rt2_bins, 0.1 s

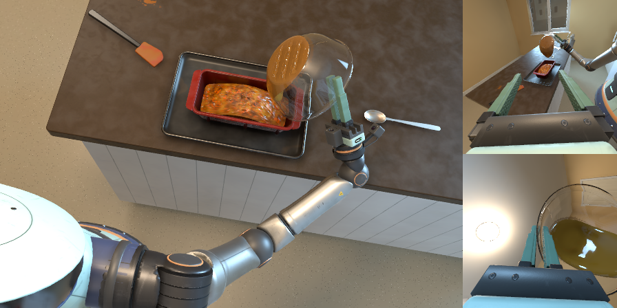R 507 -466 1191, 58 43 69, 49 49 -72, 11. L 347 201 1234, 44 -88 -16, -90 -44 -3, 80. Camera -8 -280 1995, 37 0 -93, 16 -99 6

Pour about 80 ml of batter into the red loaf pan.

0 128 130 129 126 128 128 255 128 128 128 128 128 128 0
